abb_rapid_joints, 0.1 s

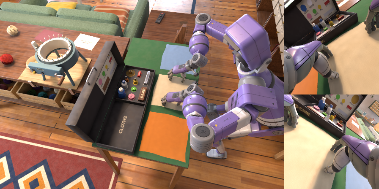R joints 123 45 -99 139 -138 89 -78, 449 -92 16, 3 4 -100, 100 -8 3, 63, tips 15 8 124, 21 85 125, 4 87 126, -12 84 122. L joints -45 134 69 136 43 -74 98, 463 86 16, 2 -5 -100, -100 7 -3, 62, tips 14 -9 124, 21 -85 126, 4 -86 125, -12 -86 122. Torso joints 270. Base. Camera 483 732 1096, 13 -53 -84, -98 -18 -4
T_ROB_R: MoveAbsJ [123.1,45.3,-99.1,139.1,-138.2,89.2,-77.9], vmax, fine, tool0;
T_ROB_R: g_MoveTo 62.8;
T_ROB_R: Set_thumb [14.7,8.1,124.5];
T_ROB_R: Set_index [20.9,85.0,125.5];
T_ROB_R: Set_middle [4.0,86.7,125.6];
T_ROB_R: Set_ring [-12.2,83.6,121.6];
T_ROB_L: MoveAbsJ [-45.3,134.5,68.8,136.4,43.2,-74.2,98.1], vmax, fine, tool0;
T_ROB_L: g_MoveTo 62.1;
T_ROB_L: Set_thumb [14.4,-8.6,124.4];
T_ROB_L: Set_index [20.9,-85.5,125.7];
T_ROB_L: Set_middle [4.5,-85.9,125.4];
T_ROB_L: Set_ring [-12.4,-86.2,121.6];
Set_torso [269.6];
Set_base [0.0,0.0,0.0];

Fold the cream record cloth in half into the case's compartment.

T_ROB_R: MoveAbsJ [122.7,45.2,-99.5,139.0,-139.2,89.1,-77.7], vmax, fine, tool0;
T_ROB_R: g_MoveTo 45.2;
T_ROB_R: Set_thumb [15.6,15.5,124.0];
T_ROB_R: Set_index [20.9,81.4,125.5];
T_ROB_R: Set_middle [4.0,83.2,124.7];
T_ROB_R: Set_ring [-12.2,83.3,121.6];
T_ROB_L: MoveAbsJ [-45.7,134.5,68.5,136.4,42.2,-74.2,98.5], vmax, fine, tool0;
T_ROB_L: g_MoveTo 63.2;
T_ROB_L: Set_thumb [15.3,-8.3,124.7];
T_ROB_L: Set_index [20.9,-85.3,125.7];
T_ROB_L: Set_middle [4.6,-85.7,125.3];
